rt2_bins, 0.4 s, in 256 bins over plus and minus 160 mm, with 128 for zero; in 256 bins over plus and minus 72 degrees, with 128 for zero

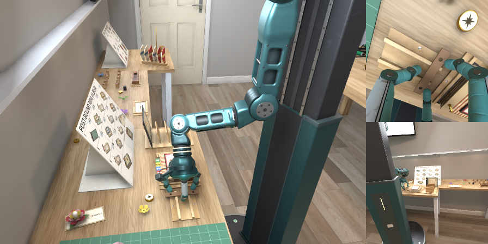R 321 -29 17, 0 0 -100, -28 -96 0, 60, tips 0 -22 153, 40 23 153, -41 23 152. Base. Camera 607 582 709, -36 -78 -52, -91 42 1

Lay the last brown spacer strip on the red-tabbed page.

0 128 128 124 128 128 128 151 128 128 128 128 128 128 128 128 128 128 128 128
